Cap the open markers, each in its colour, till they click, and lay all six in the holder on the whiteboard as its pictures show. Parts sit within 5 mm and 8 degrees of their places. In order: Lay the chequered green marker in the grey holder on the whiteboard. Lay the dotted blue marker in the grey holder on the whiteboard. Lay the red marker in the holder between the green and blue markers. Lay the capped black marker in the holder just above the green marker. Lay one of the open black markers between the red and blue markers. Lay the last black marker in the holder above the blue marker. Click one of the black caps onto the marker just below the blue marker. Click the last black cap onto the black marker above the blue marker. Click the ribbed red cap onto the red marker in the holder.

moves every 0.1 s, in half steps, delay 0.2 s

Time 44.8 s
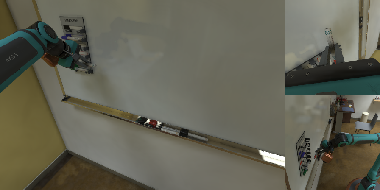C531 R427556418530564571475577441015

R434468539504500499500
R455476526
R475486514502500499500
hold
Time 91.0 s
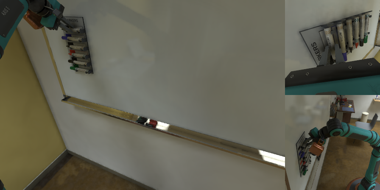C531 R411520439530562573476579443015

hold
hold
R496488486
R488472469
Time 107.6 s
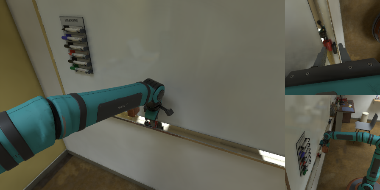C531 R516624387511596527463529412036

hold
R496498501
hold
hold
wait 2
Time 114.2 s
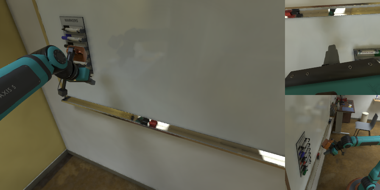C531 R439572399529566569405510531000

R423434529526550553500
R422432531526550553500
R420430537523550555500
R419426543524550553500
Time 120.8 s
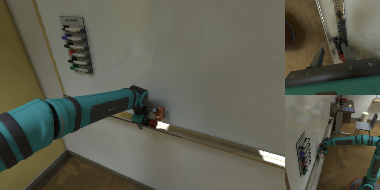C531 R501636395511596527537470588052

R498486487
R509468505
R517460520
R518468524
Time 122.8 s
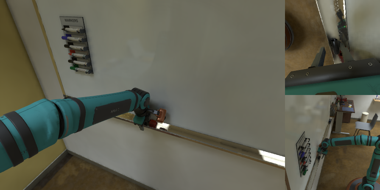C531 R503640396511596527537471588044

hold
hold
R497498495
hold
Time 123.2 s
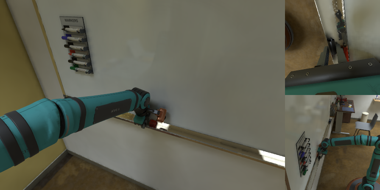C531 R503639397512595527537470588022

hold
R497496495499500502477
R497492495
R498480493
R496464493
R496450491
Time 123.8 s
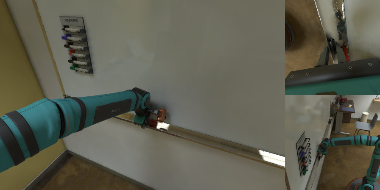C531 R503639397511596527537471588022

R496438491
R496440491
R498458493
R499480498
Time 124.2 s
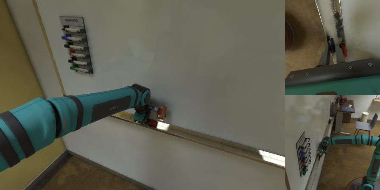C531 R502633396511596527537471588017

hold
hold
hold
R483482495508494494500
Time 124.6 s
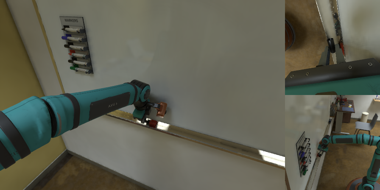C531 R502629395511596527537471588017

R462462489514488489500
R433434480523480480500
R414418479528472475500
R402408479530464469500
R398406485527460466500
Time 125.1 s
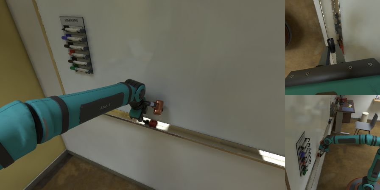C531 R497624394514593534530463588017

R395404488521456463500
R395404494518454459500
R394404498514450454500
R394406504508448450500
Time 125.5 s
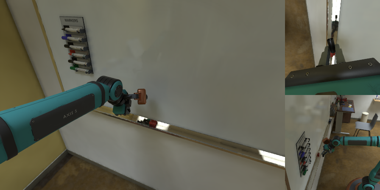C531 R482610392522584550504448585017

R397408509501446446500
R402412515497444447500
R406416520491444445500
R410422524487446444500
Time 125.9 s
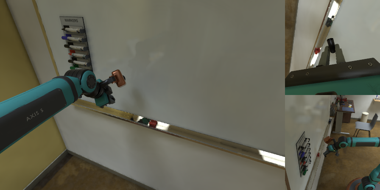C531 R461591392528572564458449575017

R415426527485446445500
R419430528483446445500
R423432529480446446500
R423434529480448446500
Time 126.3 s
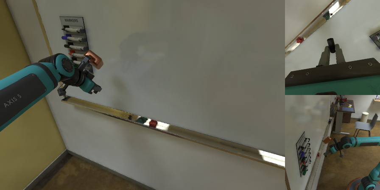C531 R445577396529567568422475558017

R422434531480448446500
R422434531481448444500
R420430533481448444500
R420430537481450444500
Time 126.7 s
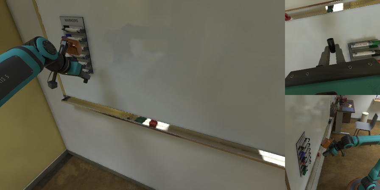C531 R432566402529566569405510530017

R419426541481450444500
R418424547481450444500
R413420554481450444500
R413418562483450443500
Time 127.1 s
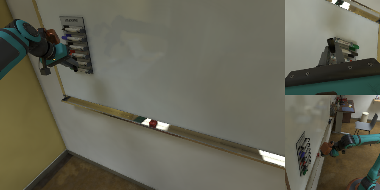C531 R418554409530565570410544497017

R413416570485454445500
R416414573486458448500
R419416578489462453500
R426418582492466458500
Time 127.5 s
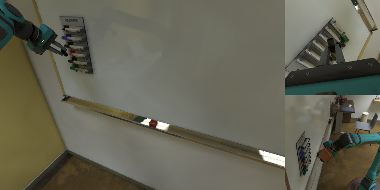C531 R403540420530563572436569467017

R435426579494472465500
R446436570496478472500
R461452555500484479500
R474464538500490485500
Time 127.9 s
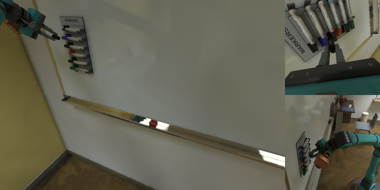C531 R389526435531560574465579450017

R486478519
hold
hold
R501498496
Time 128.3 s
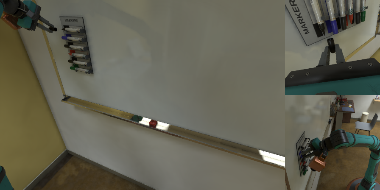C531 R383519443531558575477582447017

hold
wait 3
R502496494
hold
hold
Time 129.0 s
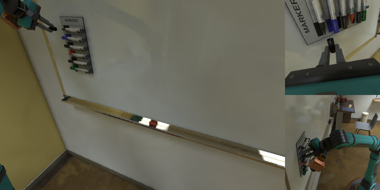C531 R383519443532558575478582447017

hold
hold
R513500519
R527504535
R542504529
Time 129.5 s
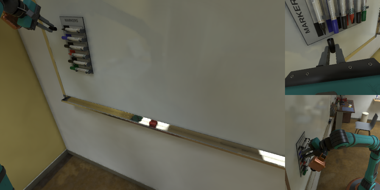C531 R384519443532558575478582447017

R548502506
R547494481
R542494477
R532496482
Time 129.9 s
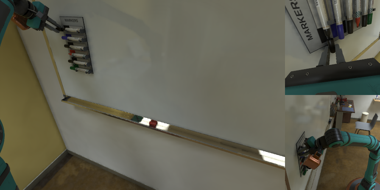C531 R391520447532558575478582447017

R527500487
R524498488
R520496487
R515496490
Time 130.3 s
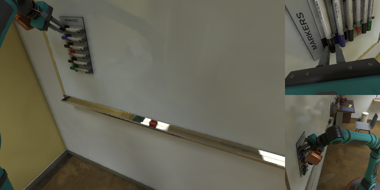C531 R396520445531558575478582447017

hold
hold
R504498495
R497498497
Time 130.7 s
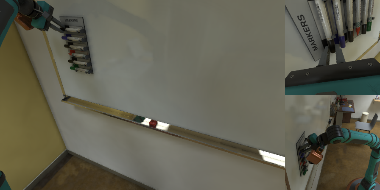C531 R397520445530557576478582447017

R494498498
R494498498
hold
hold
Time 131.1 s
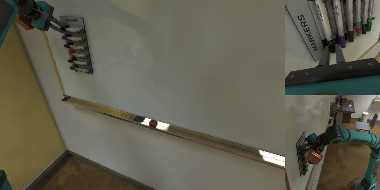C531 R397520445531557576478582447017

hold
hold
hold
R499496498500500500510
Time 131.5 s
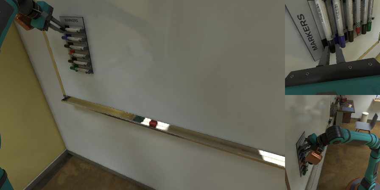C531 R396520445532557575478582447017

R499496498500500500509
hold
hold
R500494492
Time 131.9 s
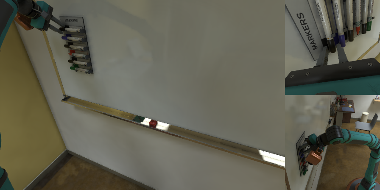C531 R396520445532558575478582447026

R494484477
R491476460
R500482437
R521502423498500501500
R546534420495500503500
